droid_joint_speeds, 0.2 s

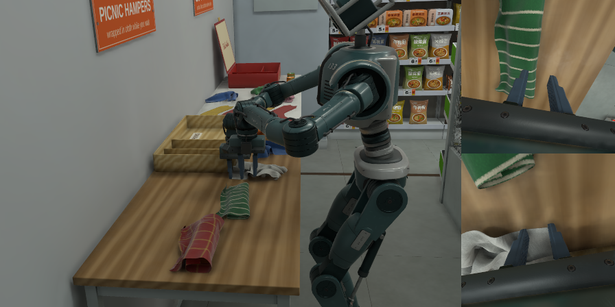R joints 67 8 -86 77 68 -85 -21, 459 20 13, 0 1 -100, 100 -1 0, 32. L joints 68 57 -75 119 78 -93 -30, 391 226 111, 0 0 -100, -100 1 0, 32. Torso joints 418. Base. Camera 226 1697 706, 14 -93 -34, -99 -13 -4

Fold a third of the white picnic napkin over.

[0.00, 0.01, 0.02, 0.01, 0.02, 0.00, -0.01, 0.80, 0.00, 0.00, 0.00, 0.00, 0.00, 0.00, 0.00, 0.71, -0.001, 0.000, 0.000, 0.00]
